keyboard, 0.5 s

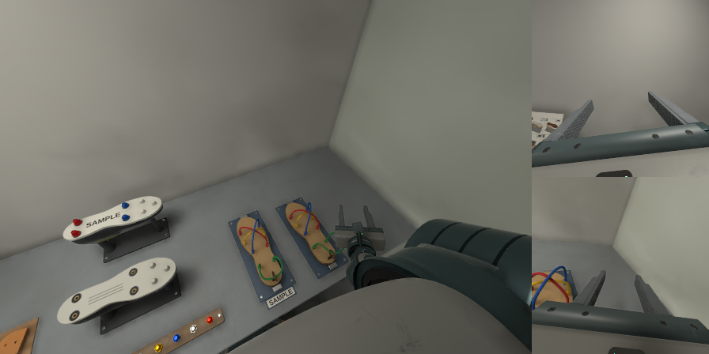R 308 609 385, 26 35 90, 96 -23 -19, 68. L -626 246 29, -37 7 93, 88 -28 37, 128. Base. Head -27 49. Camera 1601, 0 75 66, 100 0 0

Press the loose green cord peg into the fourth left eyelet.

R> d10 f1 w6 k1 z3
